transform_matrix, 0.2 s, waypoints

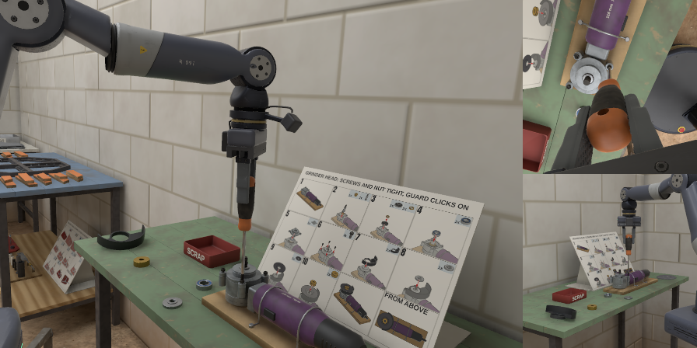R 555 59 248, 1 0 -100, -51 -86 0, 31. Camera 348 -617 411, 32 93 -17, 95 -32 6
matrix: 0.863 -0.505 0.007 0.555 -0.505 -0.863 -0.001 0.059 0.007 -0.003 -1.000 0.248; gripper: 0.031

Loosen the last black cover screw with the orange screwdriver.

matrix: 0.795 -0.607 0.006 0.555 -0.607 -0.795 -0.002 0.059 0.006 -0.002 -1.000 0.254; gripper: 0.000
